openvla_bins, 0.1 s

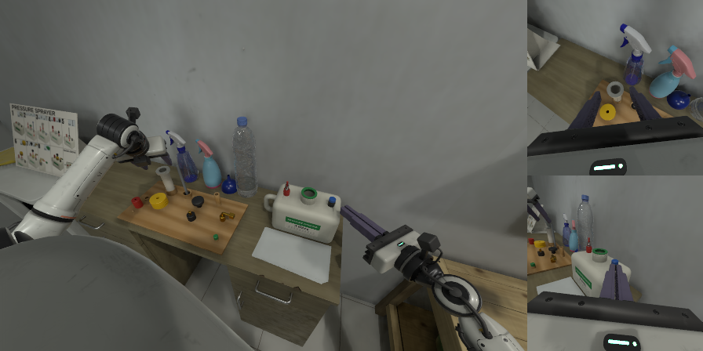R 236 103 554, -42 -44 79, 90 -27 33, 3. L -375 -42 685, -19 23 96, 95 -20 24, 68. Base. Head 36 40. Camera 594, 0 -77 -64

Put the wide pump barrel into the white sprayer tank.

128 128 128 128 128 128 13 127 129 134 128 128 128 135 128 128 128 128 128
